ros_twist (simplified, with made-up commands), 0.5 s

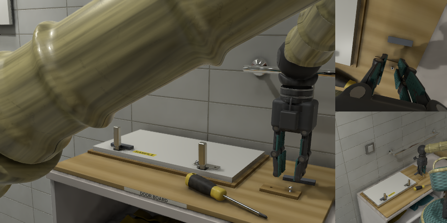R 631 -522 67, 1 1 -100, -9 -100 -1, 30. Camera -139 -635 344, 87 46 -21, 47 -88 0

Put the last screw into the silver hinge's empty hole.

twist: {linear: {x: -0.004, y: -0.022, z: -0.009}, angular: {x: 0.00, y: 0.00, z: 0.00}}
gripper: {position: 0.030}
